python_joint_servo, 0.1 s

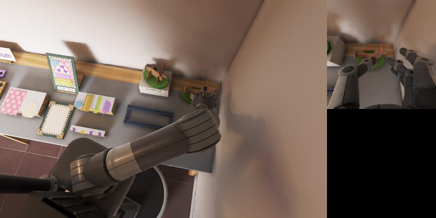R joints 49 58 21 110 -36 -31 87, 686 -208 201, 75 11 -65, 21 -97 7, 26, tips 0 -25 176, 30 59 184, 0 24 178, -30 41 178. Torso joints 956. Base. Camera 114 -244 1308, 33 17 -93, 46 -89 0
arm.servo_j([0.847, 1.016, 0.375, 1.914, -0.622, -0.544, 1.523])
arm.gripper.move(0.026)
arm.move_thumb(0.000, -0.025, 0.176)
arm.move_index(0.030, 0.059, 0.184)
arm.move_middle(0.000, 0.024, 0.178)
arm.move_ring(-0.030, 0.041, 0.178)
torso.move(0.956)
base.move(0.000, 0.000, 0.000)

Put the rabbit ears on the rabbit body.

arm.servo_j([0.851, 0.929, 0.368, 2.037, -0.568, -0.593, 1.514])
arm.gripper.move(0.027)
arm.move_index(0.030, 0.054, 0.183)
arm.move_middle(0.000, 0.025, 0.177)
torso.move(0.955)
